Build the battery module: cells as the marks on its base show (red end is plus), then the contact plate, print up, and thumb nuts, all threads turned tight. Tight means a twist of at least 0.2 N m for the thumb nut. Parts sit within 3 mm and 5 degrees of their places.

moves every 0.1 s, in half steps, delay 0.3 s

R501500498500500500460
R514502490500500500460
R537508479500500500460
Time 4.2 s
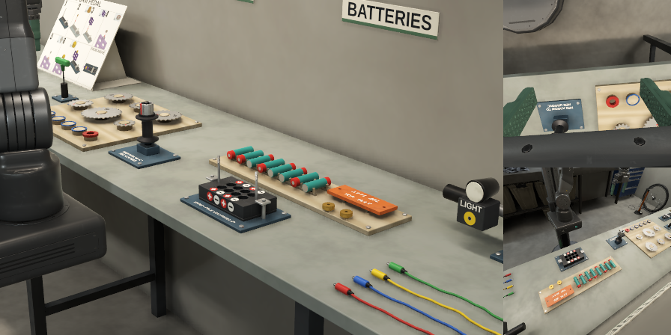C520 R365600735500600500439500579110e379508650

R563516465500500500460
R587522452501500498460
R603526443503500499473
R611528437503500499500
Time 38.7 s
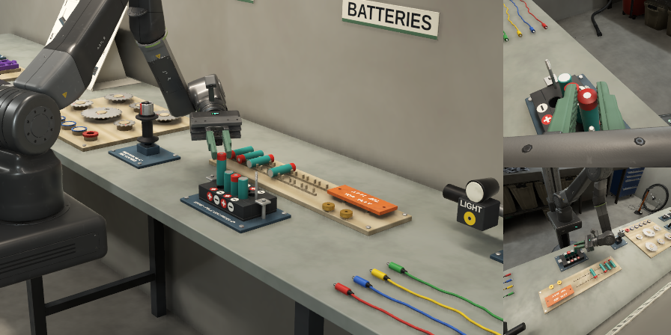C520 R483645668516534407401500483020e438545694

R501510498
R500510500
R498510499
R499510497
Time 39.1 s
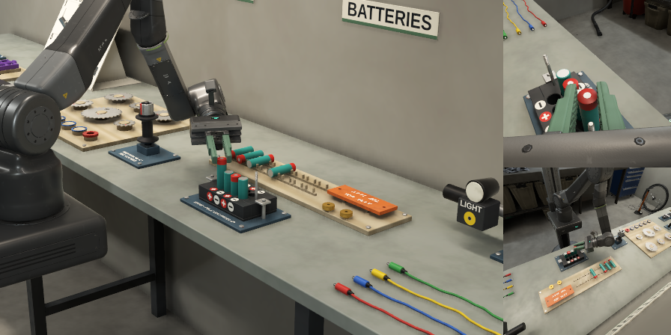C520 R483647668516534407401500483020e439547695

R499510497
R498510499
R498510499
R499508497
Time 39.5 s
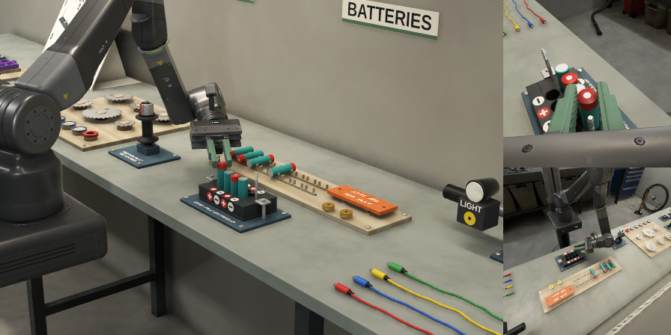C520 R483650668516534407401500483020e440549696

R499508497
R498506499
hold
R499500497
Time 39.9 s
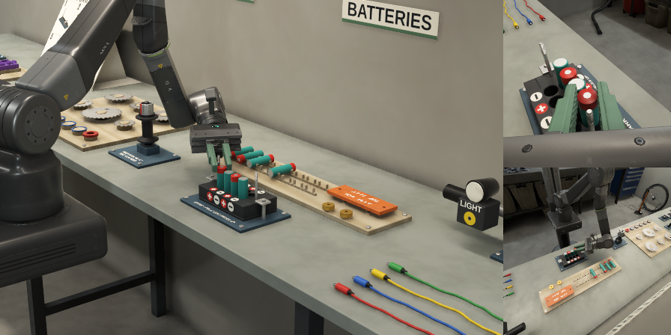C520 R483652668516534407401500483020e440551697

hold
R501500498500500500510
R500498500498500499505
hold
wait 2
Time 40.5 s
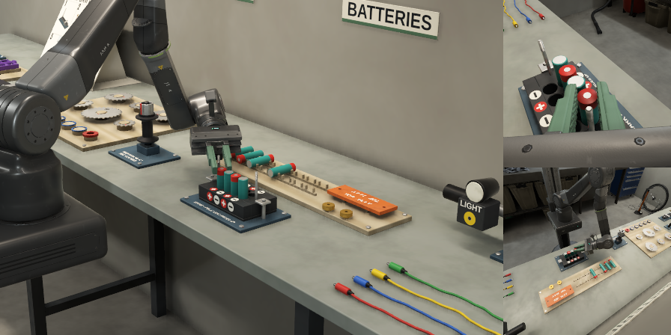C520 R483653668516534407401500483020e441552698

hold
hold
R500484500505502498500
R505462504510506495500
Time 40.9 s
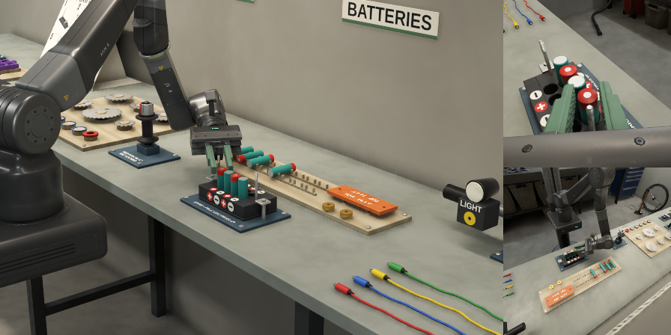C520 R483653668516533407401500483025e441552698

R514456515527514490500
R522464527544524484505
R532478537556530479500
R536494542561534477500
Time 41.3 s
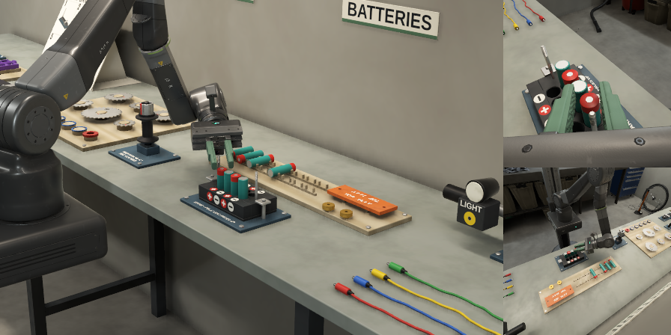C520 R484648669514539409401504487025e439545693

R538506547564534476500
R540516550564534476500
R540522550564534476500
R540526548564534476500
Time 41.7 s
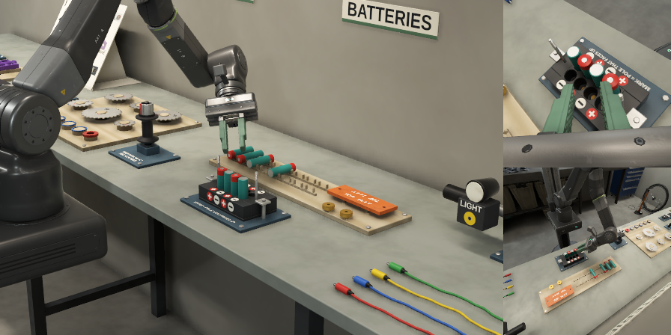C520 R490644677504568427402518511030e438536683

R540528550564534474500
R540532550564534476500
R537534545561532477500
R533534539559530478500
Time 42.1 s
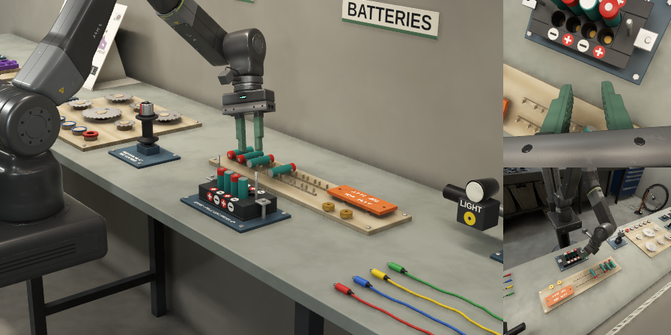C520 R499649688506594466414522546030e439530674

R521530531546524482500
R512526519532516488500
R506516508517508493500
R502506501
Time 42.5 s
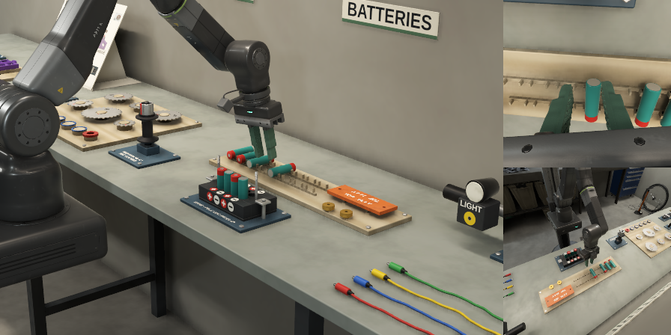C520 R509657699522597512434506575030e442529669

R498500499501500498500
hold
hold
hold
